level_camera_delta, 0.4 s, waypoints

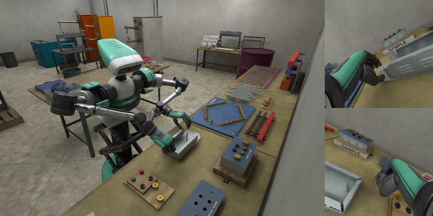R 39 604 675, 31 94 11, 77 -19 -61, 0, tips 21 44 80, 17 48 125, 6 44 74, -10 40 67, -22 39 59. L 140 667 954, 50 80 -34, -74 59 33, 29, tips 15 -25 124, 21 -69 126, 4 -70 126, -12 -71 122, -28 -73 109. Base. Camera 721, -1 48 88, 100 1 0

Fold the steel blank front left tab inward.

R500500500501500500500t501500500i500500500m500500500r500500500l500500500 L496507498501500500502t500502500i500500500m500500500r500499500l500501500 B500500500
